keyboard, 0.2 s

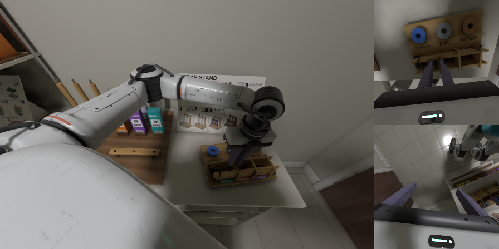R 474 214 -75, 0 100 0, -83 0 56, 128. L 178 423 231, 0 100 0, 100 0 9, 22. Base. Head 34 45. Camera 525, 0 71 71, 100 0 0

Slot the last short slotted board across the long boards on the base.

L> a31 r8 w22 e4 z4
